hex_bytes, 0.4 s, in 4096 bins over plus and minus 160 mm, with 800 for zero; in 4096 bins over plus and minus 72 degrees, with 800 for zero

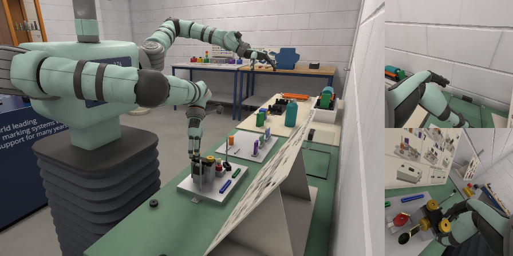R 5 362 714, 0 100 0, -24 -1 -97, 35, tips 12 15 104, 20 63 106, 6 63 105. L 288 129 1009, 12 64 -76, -99 0 -15, 81, tips 13 9 104, 18 -86 105, 4 -88 105. Base. Camera 469, -1 36 93, 100 2 0

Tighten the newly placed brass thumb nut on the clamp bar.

7FD7FB7FC800800800AE88058418007FF7AF8048007BF800800800800800800800000800800800800800800800800800800800800
